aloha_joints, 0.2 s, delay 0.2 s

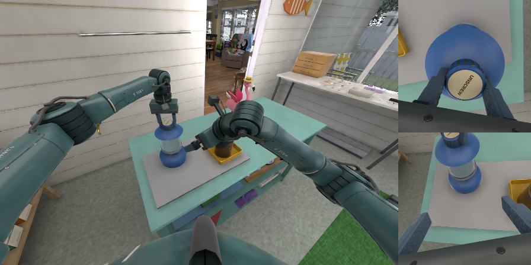R joints 57 25 -54 121 -131 86 30, 455 7 293, 47 47 -74, 71 -70 0, 110. L joints 87 18 -81 52 -97 95 -141, 612 163 241, 0 0 -100, -10 99 0, 53. Torso joints 466. Base. Camera 115 2 605, 77 2 -63, 3 -100 0
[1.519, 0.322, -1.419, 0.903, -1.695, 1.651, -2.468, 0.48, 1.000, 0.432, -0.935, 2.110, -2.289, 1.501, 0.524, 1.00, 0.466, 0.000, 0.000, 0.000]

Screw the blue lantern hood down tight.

[1.525, 0.318, -1.434, 0.902, -1.693, 1.650, -2.761, 0.61, 0.999, 0.433, -0.934, 2.111, -2.289, 1.501, 0.524, 1.00, 0.466, 0.000, 0.000, 0.000]
